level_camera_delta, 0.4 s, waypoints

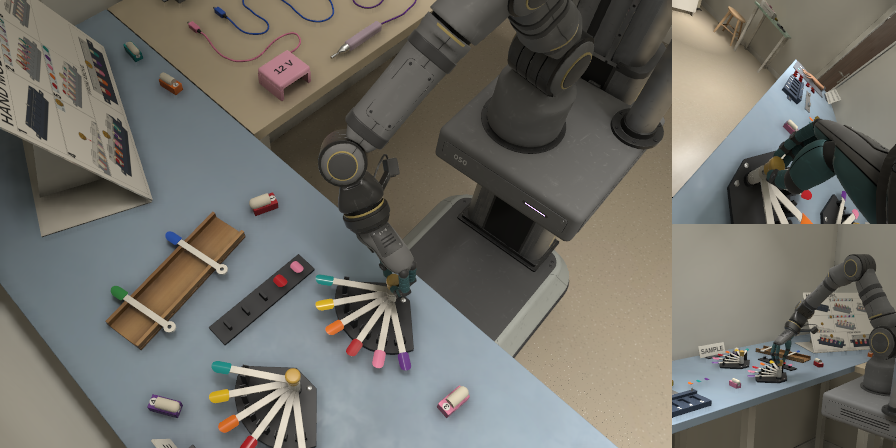R 97 836 434, 5 100 -3, 57 -5 -82, 14, tips 12 25 104, 18 52 105, 4 51 105. Base. Camera 1717, 1 84 54, 100 -1 0

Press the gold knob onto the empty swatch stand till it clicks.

R499506501500500500486t502513496i499490497m500497499 B500500500
